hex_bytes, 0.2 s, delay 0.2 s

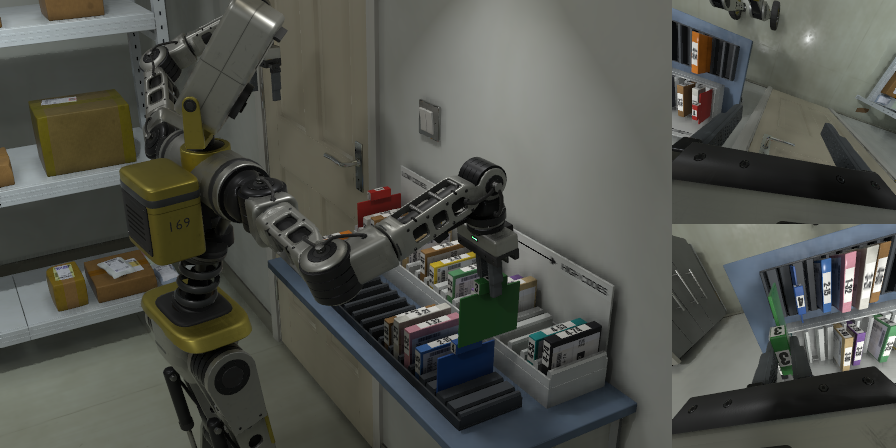R 247 686 1224, 13 99 6, -45 0 89, 17. L -203 545 2041, 0 100 0, -56 0 83, 110. Base. Camera 941, -1 41 91, 100 3 0

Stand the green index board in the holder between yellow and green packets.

6D8A007BB800800800FFF800800800800800800000800800800
